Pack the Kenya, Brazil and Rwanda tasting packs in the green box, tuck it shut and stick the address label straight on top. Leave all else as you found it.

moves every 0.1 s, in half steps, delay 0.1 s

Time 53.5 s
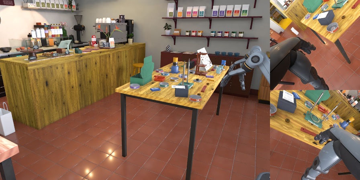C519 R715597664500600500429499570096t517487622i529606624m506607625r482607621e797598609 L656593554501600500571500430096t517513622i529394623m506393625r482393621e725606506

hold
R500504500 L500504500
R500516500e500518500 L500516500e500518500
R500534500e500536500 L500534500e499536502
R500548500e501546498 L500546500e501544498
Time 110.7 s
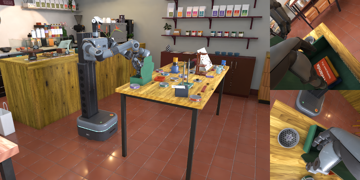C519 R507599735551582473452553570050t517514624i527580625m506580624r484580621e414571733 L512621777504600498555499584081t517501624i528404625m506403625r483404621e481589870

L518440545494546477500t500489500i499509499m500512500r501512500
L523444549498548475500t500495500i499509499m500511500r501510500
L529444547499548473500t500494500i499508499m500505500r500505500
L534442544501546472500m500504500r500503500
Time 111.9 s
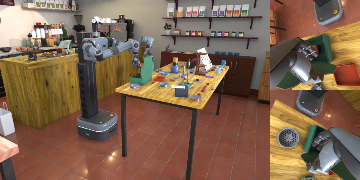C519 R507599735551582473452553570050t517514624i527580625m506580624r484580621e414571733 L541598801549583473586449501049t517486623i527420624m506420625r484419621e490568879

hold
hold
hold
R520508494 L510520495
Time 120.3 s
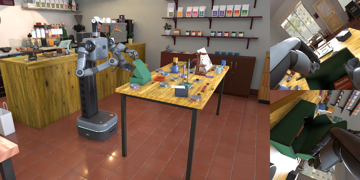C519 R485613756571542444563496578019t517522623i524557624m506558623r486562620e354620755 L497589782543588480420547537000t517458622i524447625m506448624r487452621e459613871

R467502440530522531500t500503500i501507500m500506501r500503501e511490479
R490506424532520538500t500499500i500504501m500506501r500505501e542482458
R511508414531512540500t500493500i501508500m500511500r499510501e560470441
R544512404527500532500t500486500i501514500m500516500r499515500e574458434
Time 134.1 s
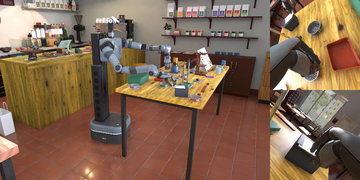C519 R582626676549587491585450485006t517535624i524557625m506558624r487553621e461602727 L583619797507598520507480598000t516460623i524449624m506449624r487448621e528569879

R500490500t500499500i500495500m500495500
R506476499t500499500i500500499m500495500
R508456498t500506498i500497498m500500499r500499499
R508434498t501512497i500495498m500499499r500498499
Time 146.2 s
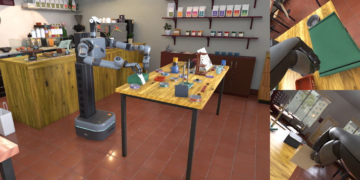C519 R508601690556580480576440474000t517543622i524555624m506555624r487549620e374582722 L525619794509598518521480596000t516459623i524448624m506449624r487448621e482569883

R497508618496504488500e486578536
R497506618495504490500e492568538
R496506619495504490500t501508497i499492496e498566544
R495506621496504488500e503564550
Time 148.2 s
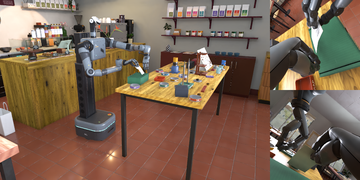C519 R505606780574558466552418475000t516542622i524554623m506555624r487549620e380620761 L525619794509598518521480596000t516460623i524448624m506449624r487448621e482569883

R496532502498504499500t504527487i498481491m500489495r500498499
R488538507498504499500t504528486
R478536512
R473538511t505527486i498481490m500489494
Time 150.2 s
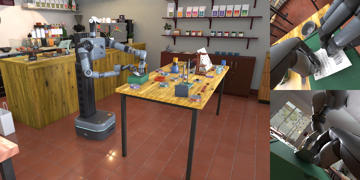C519 R499622783574557463551418475022t516528623i525566624m506566625r486562620e373623763 L512630777510598517525481595000t515462623i524453622m506450623r487448621e478574870

R503498499t501487499
R496498502i500501500 Li500496502
R487498508t501497500 Lt501496499
R478496515t500499500e487500498
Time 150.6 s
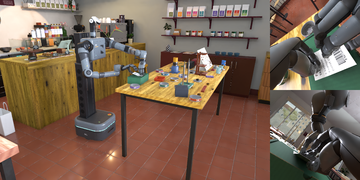C519 R498621783574556463551417475036t518517623i526570625m506570625r485570621e373623763 L512631777509598517526481595000t515463623i523454622m506451623r487448621e478574870

R472494517t500500501 Lt502490497i500498501m500500501
R466494519t499501500 Lt504476490i500505497m500503498
R464492519t498502500 Lt506464481i499512493m500507496
R474494514t498503500 Lt507464481i499513493
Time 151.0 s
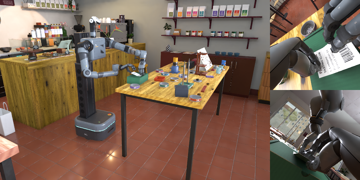C519 R492620786574556463550417475035t518518624i526570625m506570625r485570621e369623763 L513631777510598518525480595000t514460622i523455621m506451623r487448621e478574870

R488496507t498504500
Lt508467483
Rt499503500
Li499513494
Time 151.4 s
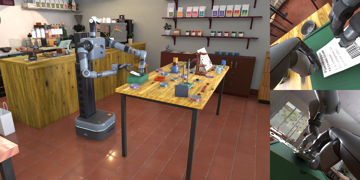C519 R490620787574556463551417475031t517522624i526570625m506570625r485570621e368623763 L513631777510598517525481595000t513458622i523456621m506451623r487448621e478574870

Rt499502500 Lt508466482
R505504496t500501500 Li499513493
R508506495t500501500
hold
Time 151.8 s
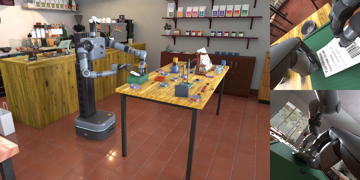C519 R491620787574557463551418475029t516524624i526570625m506570625r485570621e368623763 L513631777510598517525481595000t513458622i523456622m506451623r487448621e478574870

hold
Rt501500500
hold
Ri500496500m500495500r500496500 Lt508470486i499511494m500506497
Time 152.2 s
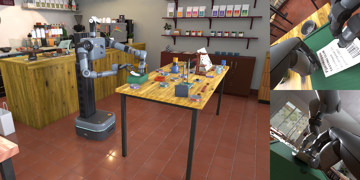C519 R491620787574557463551418475029t516524624i526570625m506570625r485570621e368623763 L513631777510598517525480595000t513458622i523456622m506451623r487448621e478574870

R503506499i500495500 Lt507475489i499508496m500505498
R500508500i500495500m500494500r500496500 Lt506478491i500506497m500504498
R500508500i500495500m500494500r500496500 Lt506480492i500505498m500504499
R500506500i500495500m500494500r500496500 Lt506482493i500504498m500503499
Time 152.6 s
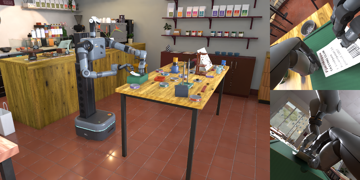C519 R490621787574557463551418475023t516524624i525564625m506564625r486565621e367623763 L513631777510598517525480595000t513459623i523455622m506450623r487448621e478574870

R500508500i500495500m500494500r500496500 Lt506482493
R500508500i499495500m500494500r500496500 Lt505483494
R500508500i499495500m500494500r500496500 Li500503499
R500506500i499494500m500494500r500496500 Lt505484494m500502499
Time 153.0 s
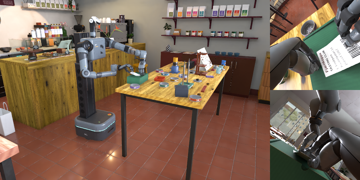C519 R489622787574557463551418475016t517524624i525558625m506556625r486560621e367624763 L513631777510598518525480595000t513459623i523455622m506451623r487448621e478574870

R500506500i499494500m500495500r500496500
R500506500t500503500i500497500m500499500r500495500
Rt500509499i500497499m500498499r501494500
R503504499t500503500r500499500 Lt505485495
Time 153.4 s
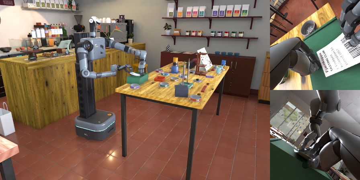C519 R489623788574557463551418475009t517527623i524553625m506552625r487555621e366624763 L513631777510598517525480595000t513459623i523455622m506450623r487448621e478574870

Rt500506500i500498500r500497500
R507498497t500505500
R512482493t500506500
R517468492t500506500
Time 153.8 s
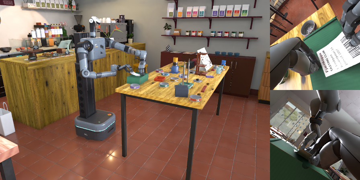C519 R490621787574557463551418475001t517534623i524551625m506551624r487552621e367624763 L513631777510598517525480595000t513459623i523455622m506450623r487448621e478574870

R521462490t500505500
R523458491t500506500
R521456490t501505499i500497499m500498499r500496500e524496496
R517452492t501510496i499493497m500496498e524496496
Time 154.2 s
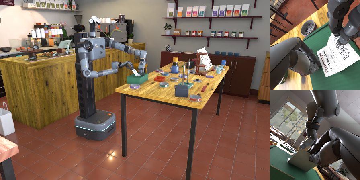C519 R493611786574557463551418475000t517538624i524551625m506551624r487551621e371623763 L513631777510598517525480595000t513459623i523455622m506450623r487448621e478574870

R512452493t502515494i499491496m500495498r500501500e519496500
R508458495r500502500e515498503 L505514503
R505478496 L509492504
Rm500498499r500501500 L518470512
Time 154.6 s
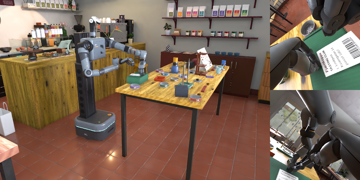C519 R495603785574557463551418475000t516541622i524550624m506549624r487551621e374623763 L513630778510598518525480595000t514459623i523453623m506449623r487448621e478574870

L531454530m500503499
R503500499 L536454555e515476539
R515500495t501507498i500495498m500499500 L535464578e514484562
R529502488t501500500i500499500m500501501 L526478574e509494563
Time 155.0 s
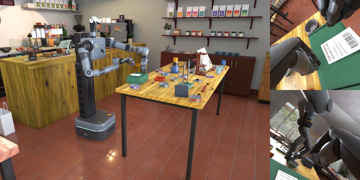C519 R497603784574557463551418475000t516540623i524550624m506549624r487551621e375622763 L521621791510598518525480595000t514458623i524452623m506449624r487448621e481570879

R534504484 L513492542e505494537
R529504485i500499500 L504498512t504487496i500505498e502494511
Rt500501499i500499499 Lt503496499i500499500m500501500
Lt503499499i500498500m500500501
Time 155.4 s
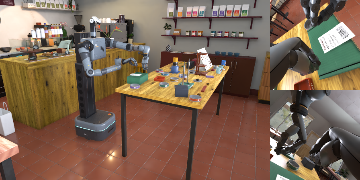C519 R502604782574557463551418475000t517539623i524551625m506550625r487551621e379621763 L522620794510598518525480595000t514458623i524452624m506449624r487448621e482569884

Ri500499499 Lt502498499i500498500m500501500
Lt502498499m500501500
Rt501502500i500498500
hold
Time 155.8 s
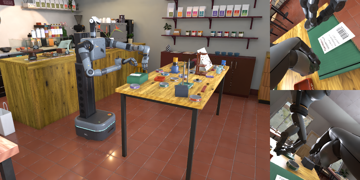C519 R502604782574557463551418475000t516539622i524551624m506550625r487551621e379621763 L522620794510598518525480595000t515460623i524450624m506449625r487448621e482569884

R497500501
Ri500498499 Lm500501499
hold
hold
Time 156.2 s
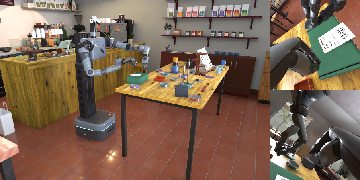C519 R502604782574557463551418475000t517539623i524551624m506550625r487551621e379621763 L522620794510598518525480595000t515460623i524449624m506449624r487448621e482569883

R470522514500494500500i500499500m500501500r500501500
R439542527500490500500t500497500i500505500m500506500r499506501 L494500501
R429552532500488500500t500491501i501512501m500512500r499511500 L475504512
R437554530500490500500t500488501i501515501m500512500r499509500e438500486 L454508527
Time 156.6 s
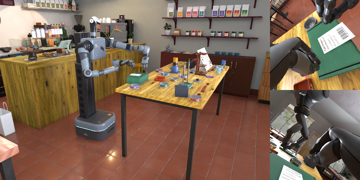C519 R492611786576557468552418478002t517536623i524555625m506555624r487557621e368623761 L520621795510598518525480595000t515460623i524449624m506449624r487448621e482570886

R456560524500494500500i501512500m500512500r499511500e456498488 L445514533
R473562516e470498495 L445516533500500500500
R488560507 L453522529
R500552500 L462528521500500500500
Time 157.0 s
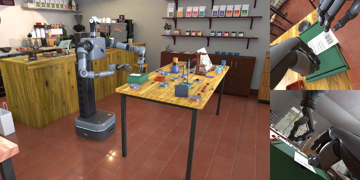C519 R485624790577557469553418480023t517527624i525566625m506567624r486567621e361622760 L508624802510598518525480595000t515460623i524449624m506449624r487448621e480573898

R514536493i500501500 L479532510
R522516488 L494534506
R518500490 L500532500
R510490495 L500526500
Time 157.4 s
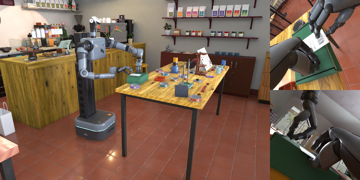C519 R488628788576557470553418479024t517527624i525567625m506567624r486567621e363622760 L506630803510598517525481595000t515460623i524451623m506449624r487448621e479576900

R504486498 L501516503501500498500i500499501
R504486498 Lt501497499
R508488498
R509488497 L502516504i500496501
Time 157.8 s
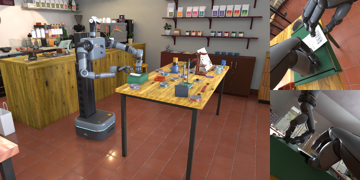C519 R489625788576557470553418479024t516527624i525567625m506567624r486567621e364622760 L505631803511598517525481595000t514461623i524453623m506450624r487448621e479576900

R508488495
R507490497
R509492497 Lt501497499
R512492496
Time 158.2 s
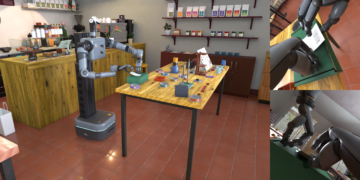C519 R490623787577557470553418479024t516527624i525567625m506567624r486567621e365622760 L505631802511598517525481595000t514461623i524452622m506450624r487448621e479576900

hold
Li500495502
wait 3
Lt501498498
R504500501
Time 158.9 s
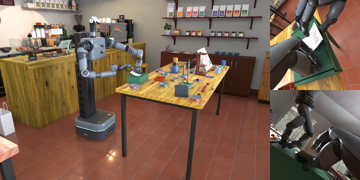C519 R491622787577557470553418479024t516527624i525567625m506567624r486567621e366622760 L505631803511598517525481595000t514461623i524452622m506450624r487448621e479576900

Lt501498499
hold
R503502499
hold
Rt500504500i500497500m500497500r500496500
R502504501t500506500i500495500m500495500r501494500 L501518506
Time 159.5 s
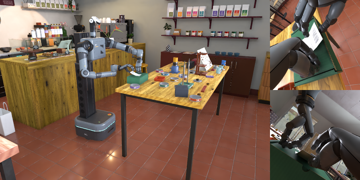C519 R491622787577557470553418479024t516527624i525567625m506567624r486567621e366622760 L505631802511598517525481595000t514462622i524452622m506450624r487448621e479576900

R502506501t500506500 L502522504
R500508500t500506500i500495500m500495500r501494500
R500508500t500505500i500495500m500495500r501494500 L503520507i501494503
R500508500t500505500i500495500m500495500r501494500
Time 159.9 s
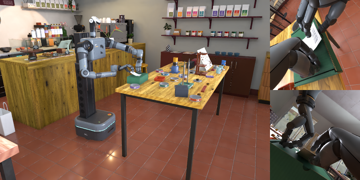C519 R491623787577557470553418479011t517534624i525561625m506561625r486560621e365622760 L505631802511598517525481595000t514462623i523453622m506451623r487448621e479576899

R499506502t500506500i499494500m500495500r501494499 Lt500498499i501493503
R499506502t500506500i499494500m500495500r501494499
R502506501t500505500i499494500m500495500
Rt500502500i500498500m500499500r500498500
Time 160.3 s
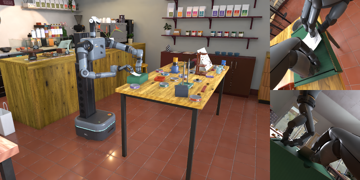C519 R490624787577557470553418479000t517539624i524555625m506555625r487552621e365622760 L505631802511598517525481595000t514463622i523453622m506451623r487448621e479576899

Rt501509497i500495498m500498499r500497500
Rt502516493i499492496m500497497
R503500499501500503500t503521491i499489495m500495497
R508488495503500507500t503519492
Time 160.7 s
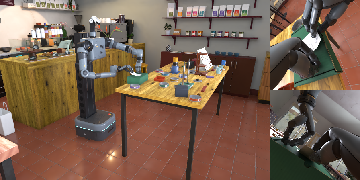C519 R490624787576557470553418479000t516541624i524554625m506555624r487550621e365622760 L505631802511598517525481595000t514463622i523454622m506451623r487448621e479576899

R514474493506500513500i499488495m500494497r500499500e513500502
R521470490507500522500
R525472488510500528500
R527474489511500531500
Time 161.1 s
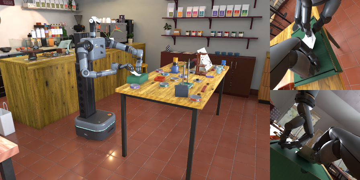C519 R493619786569567473562426476000t516542623i524554625m506555624r487549621e369623761 L505631802511598517525481595000t514463622i523453622m506451623r487448621e479576899

R527476491512500529500
R520480494509500523500
R512482496505500515500
R506490499502500508500
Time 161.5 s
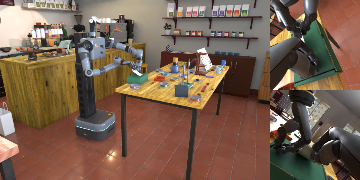C519 R497615784555580478575440471000t516542623i524554625m506555624r487549621e378622763 L505631802511598517525481595000t514463622i523453622m506451623r487448621e479576899

hold
hold
hold
R506488499499500497500
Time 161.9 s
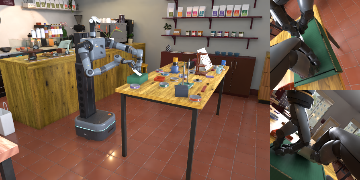C519 R497614784554582479576442470000t516542623i524554625m506555624r487549621e378622763 L505631802511598517525481595000t514463622i523453622m506451623r487448621e479576899

R506474499497500493500
R508468498496500488500
R509472497494502484500e503496492 L503516507
R512476496490506479500e502498494 L506496509
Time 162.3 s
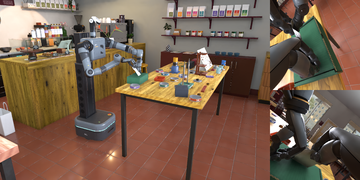C519 R498608784559577477572437472000t516542623i524554625m506555624r487549621e379621762 L505631802511598517525481595000t514463622i523453622m506451623r487448621e479576899

R516482494489508473500e498500499 L512472510
R520490494486508470500e498500499 L534452506
R519498493486508470500 L557448494t501492497i500504498m500502499
R510502495493504481500 L571464475t502485494i499509496m500504498
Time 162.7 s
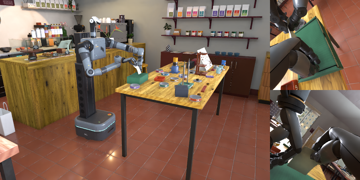C519 R502604783571562466556421475000t516542623i524554625m506555624r487549621e380621762 L511624804511598518525480595000t514461622i524447625m506450624r487448621e480572898

R504502498 L574480460t502483493i499510496
L547492469500500500500t501492497i500504499m500503499
Lt500501501i500499501m500501500
Lt500502501i500498501m500500501
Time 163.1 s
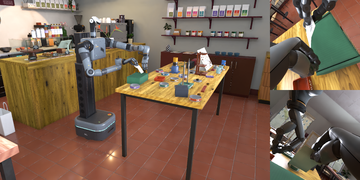C519 R503604782574557465552418475000t516542623i524554625m506555624r487549621e379621762 L523621797510598518525480595000t514458621i524449624m506449624r487448621e482570887

R499498502498500499500 L499498504i500499500m500501500
hold
R501502498
Li500501500
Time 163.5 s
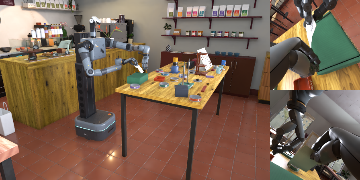C519 R503604782574557464551418476000t516542623i524554625m506555624r487549621e379621762 L523620798511598518525480595000t514460622i524448624m506449625r487448621e481570887

hold
R498498503
Lt500499500i500501500
R497500501
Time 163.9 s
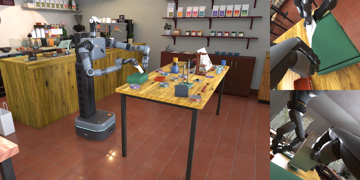C519 R503604782574557464551418476000t516542623i524554625m506555624r487549621e379621762 L523620798511598518525480595000t514460622i524449624m506449625r487448621e482570887

hold
Li500502499
R500500500 Lt499498500
R503512499
R504534498
